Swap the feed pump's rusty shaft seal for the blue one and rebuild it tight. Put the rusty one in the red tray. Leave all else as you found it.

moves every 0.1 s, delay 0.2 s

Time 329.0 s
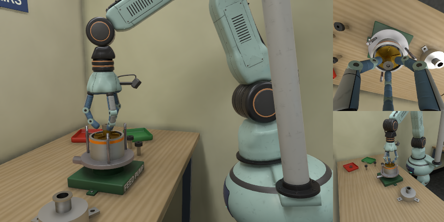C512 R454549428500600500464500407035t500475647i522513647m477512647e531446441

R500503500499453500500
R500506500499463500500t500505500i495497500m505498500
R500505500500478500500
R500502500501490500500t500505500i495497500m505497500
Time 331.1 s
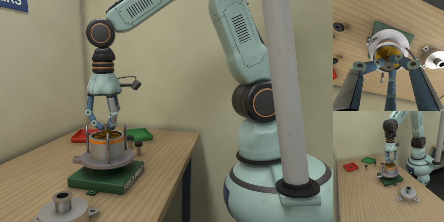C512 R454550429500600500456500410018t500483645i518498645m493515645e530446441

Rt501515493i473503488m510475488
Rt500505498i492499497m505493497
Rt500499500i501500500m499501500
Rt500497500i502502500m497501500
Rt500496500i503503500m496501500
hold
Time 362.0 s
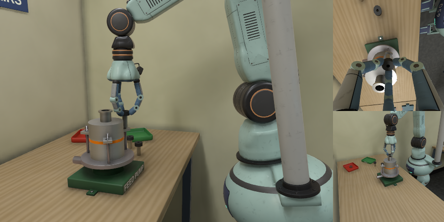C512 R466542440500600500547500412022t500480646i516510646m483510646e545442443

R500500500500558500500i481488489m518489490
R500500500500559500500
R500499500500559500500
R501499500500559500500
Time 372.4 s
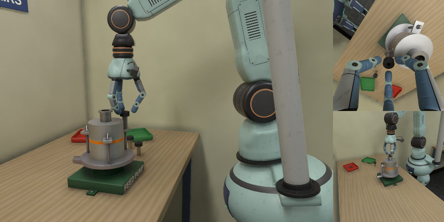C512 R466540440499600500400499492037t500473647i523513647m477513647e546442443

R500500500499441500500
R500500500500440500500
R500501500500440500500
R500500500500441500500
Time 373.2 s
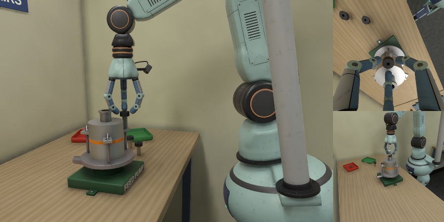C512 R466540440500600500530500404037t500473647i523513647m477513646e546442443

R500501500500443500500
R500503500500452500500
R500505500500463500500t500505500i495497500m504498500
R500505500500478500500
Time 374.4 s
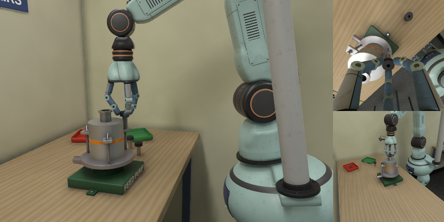C512 R466542440500600500599500488024t500479646i517510647m482510647e545442443

R500500500500543500500
R500500500500554500500i485491492
R500500500500558500500t500513494i483490491m515491492
R501500500500559500500t500515493i481489489m517490490
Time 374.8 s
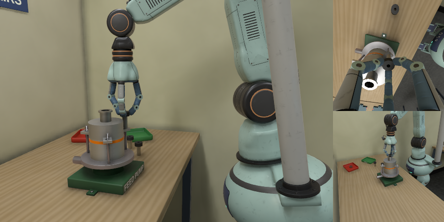C512 R465542440500600500581500442023t500480646i517510647m483510646e545442443

R501500500500559500500t500516493i479488488m519489489
R500500500500559500500t500516492i480488488
R501500500500558500500
R501500500500559500500
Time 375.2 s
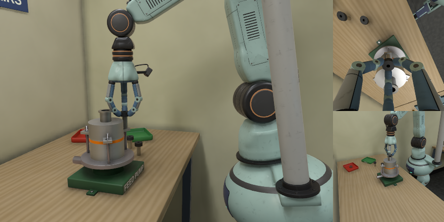C512 R465542440500600500505500400022t500481646i516510646m483509646e545442443

R501500500500560500500
R501500499500558499500
R501500499500560499500
R501500499500560500500
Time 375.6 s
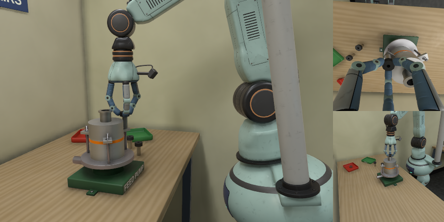C512 R465542440499600500426500433022t500481646i516510646m483510646e545442443

R501499499500559500500
R501499499500559500500
R500500499501559500500t500515493i481486488m520490488
R501500499501559500500
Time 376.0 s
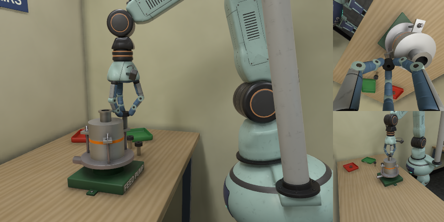C512 R465542440500600500401500516022t500481646i516510646m483510646e545442443

R501499499500559500500
R500499499500559500500
R500500499500558500500
R500500499500559500500
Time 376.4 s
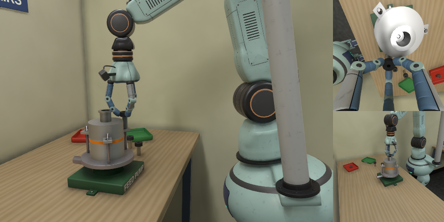C512 R466543440500600500451500587022t500481646i517509646m484510646e544442443

R500499499500559500500
R500499499501558500500
R500500500501559500500
R500500500500558500500t500511495i484490492m514491492
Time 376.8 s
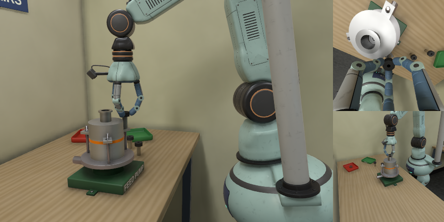C512 R466543440500600500537500593022t500481646i517509647m484510646e544442443

R500499500500552500500t500504499i494497498m505497498
R500499500500542500500t500499500i501501500m499501500
R500500500500526500500t500497500i503502500m497502500
R500500500t500496499i504502499m496502499
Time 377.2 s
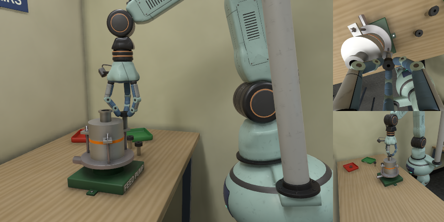C512 R466542440500600500593500537024t500480647i518509647m483510646e544442443

R500496500500487500500t500494500i505504500m495502500
R500493500500466500500t500496500i504503500
R500495500500452500500i502502500
R500498500500445500500
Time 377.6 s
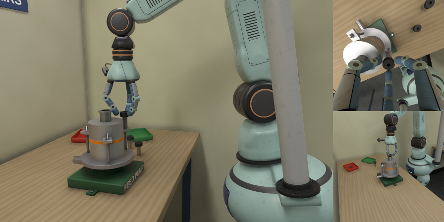C512 R466541440500600500593500537035t500474646i522512647m479513646e545442443

R500500500500442500500
R500500500500441500500
R500500500500441500500
R500500500499440500500
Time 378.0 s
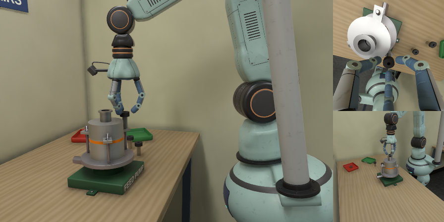C512 R466540440500600500535500594037t500473646i523514647m478513646e545442443

R500500500499440500500
R500500500500441500500
R500500500500442500500
R500500500500442499500
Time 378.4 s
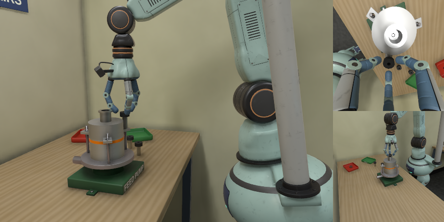C512 R466540440500600500448500585037t500473646i523514647m477513646e546442443

R500500500500441500500
R500501500499442500500
R500501500500441500500
R499500500500440500500
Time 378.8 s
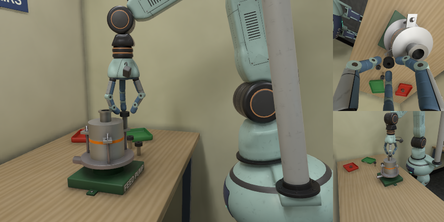C512 R466540440499600500401499514036t500473646i522514646m477513646e546442443

R500500500500440500500
R500500500500442500500
R500500500500441500500
R500500500500441500500
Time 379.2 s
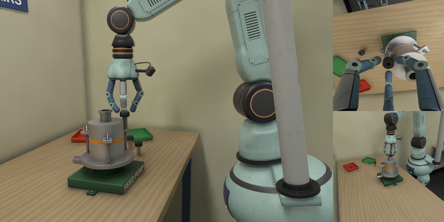C512 R466541440500600500427500431037t500473646i523514646m477513646e545442443

R500500500500441500500
R500500500500441500500
R500500500500442500500
R500500499500441500500
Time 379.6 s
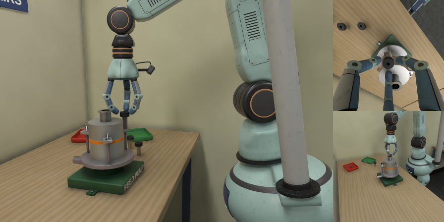C512 R466540440500600500508500400037t500473646i523514646m478513646e545442443

R500500499500441500500m499501501
R500501500500444500500
R500503500500451500500
R500505500500463500500t500504500i496498500m505497500
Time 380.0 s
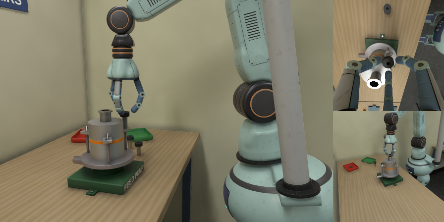C512 R466540440500600500582500443037t500473646i523514646m477513647e545442443

R500505500500478500500
R500503500500490500500t500504500i496497500m505497499
Rt500504500i496497500m505497500
R500500500500499500500t500504500i496497500m505497500
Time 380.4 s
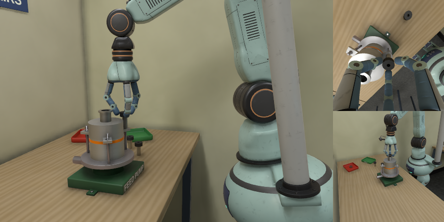C512 R466542440500600500599500487030t500477646i520512646m481511647e544442443

Rt500499500i501500500
Rt500503498i495497497m505497497
R500500500500503500500t500510496i487493494m512493493
R500500500500514500500t500512495i484491492m514492492
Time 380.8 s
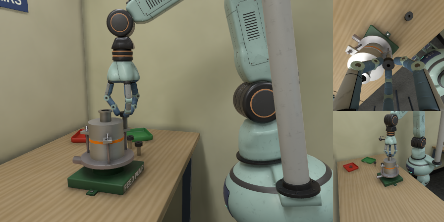C512 R466542440500600500599500489026t500478647i519511647m484509647e544442443

R500500500500526500500i485492493
R500500500500539500500i486492493
R500500500500549500500
R500500500501553500500t500511495i485492492m514491492
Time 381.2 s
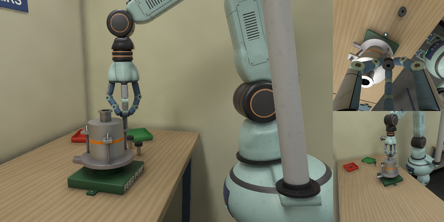C512 R466543440500600500592500462023t500480646i518510646m485509646e544442443

R500500501501554500500t500513494i483491491m516490490
R501500501500553500500t500515494i481490490m518489489
R501500500500553500500t500515493i481489489m519488488
R501500500500554500500
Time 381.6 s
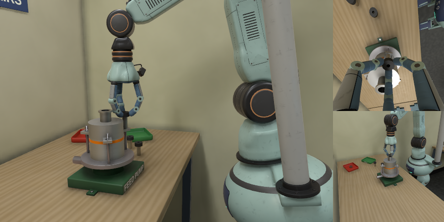C512 R465543440500600500538500407023t500480646i517510646m485509646e544442443

R501500500500553500500
R501499500500553500500
R501499500500554500500
R501500500500554500500
